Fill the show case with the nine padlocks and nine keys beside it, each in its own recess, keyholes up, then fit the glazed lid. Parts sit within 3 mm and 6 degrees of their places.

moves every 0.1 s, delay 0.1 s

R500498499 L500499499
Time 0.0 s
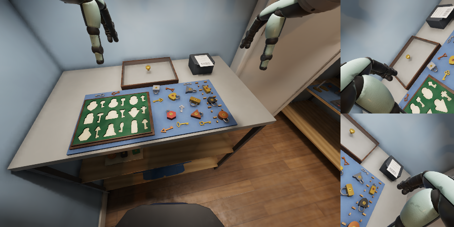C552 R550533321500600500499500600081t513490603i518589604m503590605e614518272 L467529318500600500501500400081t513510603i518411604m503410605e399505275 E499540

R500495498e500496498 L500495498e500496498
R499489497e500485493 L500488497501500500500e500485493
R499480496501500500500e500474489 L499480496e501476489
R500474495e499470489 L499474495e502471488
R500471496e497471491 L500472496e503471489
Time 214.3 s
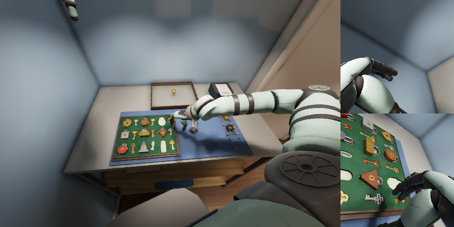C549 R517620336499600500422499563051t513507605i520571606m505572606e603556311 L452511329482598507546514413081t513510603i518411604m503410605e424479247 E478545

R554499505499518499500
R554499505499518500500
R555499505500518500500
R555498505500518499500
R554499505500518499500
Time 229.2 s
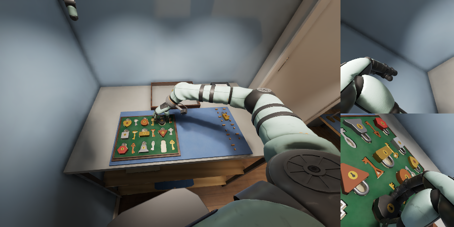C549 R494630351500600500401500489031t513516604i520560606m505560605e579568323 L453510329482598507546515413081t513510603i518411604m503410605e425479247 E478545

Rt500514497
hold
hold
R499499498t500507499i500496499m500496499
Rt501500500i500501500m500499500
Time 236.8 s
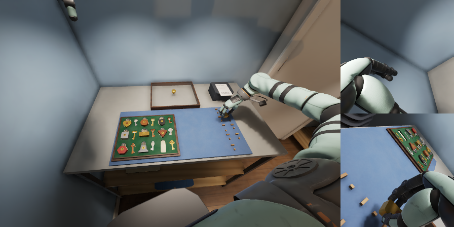C549 R576622355500600500402500480017t513524604i520553605m505554605e617557296 L452511329482598507546514413081t513510603i518411604m503410605e424479247 E478545

R442497465500502501500
R442498465e498499503
R442498466500502501500
R441498466
R441498465499501501500
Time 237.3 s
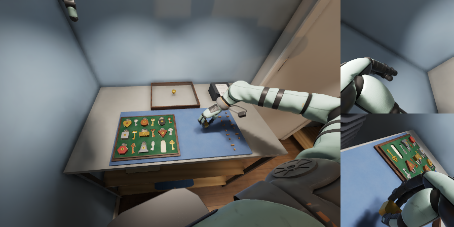C549 R546621338501600501401501483017t513524604i520553605m505554605e617554296 L452511329482598507546514413081t513510603i518411604m503410605e424479247 E478545

R441498465499502502500
R441498466500502501500
R442499466500502501500
R444500468
R453505472500501501500
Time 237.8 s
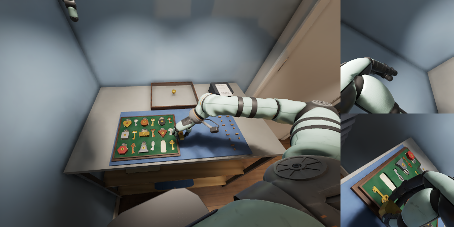C549 R517621322501600500401501486017t513524604i520553605m505554605e606566307 L452511329482598507546515413081t513510603i518411604m503410605e424479247 E478545

R463511478
R477513486
R490513492
R497508496
hold
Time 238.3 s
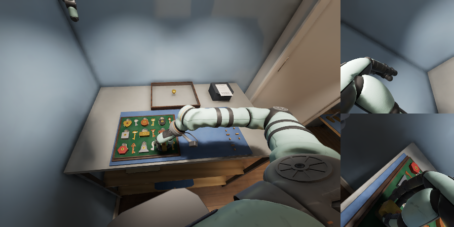C549 R498627311500600499401500487017t513524604i520553605m505554605e593579312 L452511329482598507546514413081t513510603i518411604m503410605e425479247 E478545

hold
R499498499501501500500
hold
R499498499500500500500
hold
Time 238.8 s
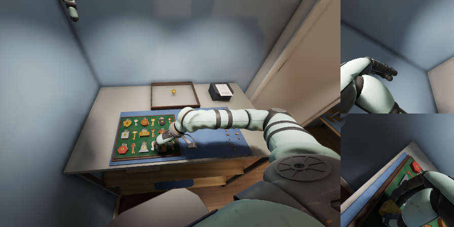C549 R497628311500600500401500488017t513524604i520553605m505554605e593580312 L452511329482598507546515413081t513510603i518411604m503410605e424479247 E478545

hold
R500501500
R500504501500501500500
R499506500
R499506499
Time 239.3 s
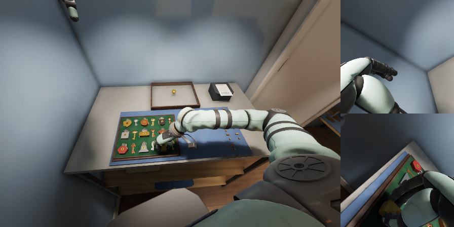C549 R497629311500600500401500489017t513524604i520553605m505554605e593580311 L452511329482598507546515413081t513510603i518411604m503410605e425479247 E478545

hold
hold
Rt500511497i499494498m500495498
Rt500504499i500498499m500498499
Rt500499500i500501500m500501500
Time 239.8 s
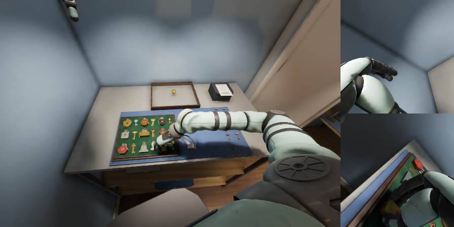C549 R497631311500600500401500489018t513524604i520553605m506554605e593581311 L452511329482598507546515413081t513510603i518411604m503410605e425479247 E478545

Rt500499500i500501500m500501500
Rt500498500i500502500m500502500
Rt500498500i500503500m500503500
Rt500494500i500507500m500507500
Rt500493500m500507500
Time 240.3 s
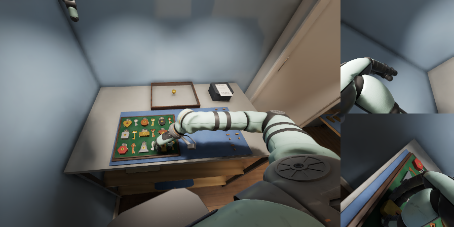C549 R497631311500600500401500489023t513521604i520557605m506557605e593581311 L452511329482598507546515413081t513510603i518411604m503410605e425479247 E478545

Rt500494500
Rt500497500
Rt500501500
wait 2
R500491499t500495500i499507500m500507500
R500482500t500492500m499510500
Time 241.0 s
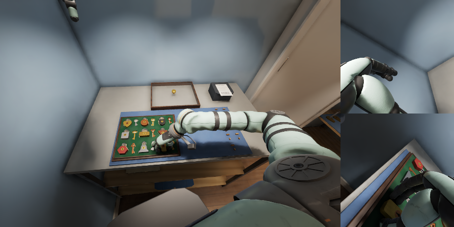C549 R497631311500600500401500489034t513516604i520562605m506563605e593581311 L452511329482598507546515413081t513510603i518411604m503410605e424479247 E478545

R500474507500503500500t500494500i500506500m500506500
R502470517500507500500i500502500m500501500
R504478533500512500500
R506488546500517500500
R507494552500519500500m500499500
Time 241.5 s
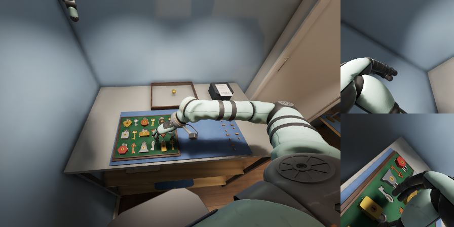C549 R499619320500600500400500500047t513510605i520569605m505570605e594573314 L452511329482598507546515413081t513510603i518411604m503410605e425479248 E478545

R508497554501519500500
R507498554501519500500
R507498555501520500500e491503505
R507499554501520500500
R507499554501520500500
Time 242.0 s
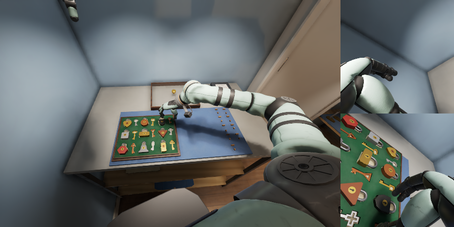C549 R503618350500600499406500535047t513509605i520569605m505569605e593570315 L452511329482598507546515413081t513510603i518411604m503410605e424479247 E478545

R507498554501520500500
R508499554501520499500
R507499554502520499500
R507498554502519499500
R507498553502519500500
